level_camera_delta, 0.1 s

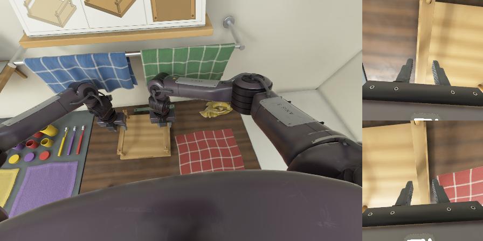R -81 664 351, 0 100 5, 100 0 8, 40. L -304 664 332, 0 100 5, 100 -1 8, 40. Base. Head -8 60. Camera 1556, 0 87 49, 100 0 0

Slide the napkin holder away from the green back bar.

R510479496501500500500 L507482508503500500504 B500500500
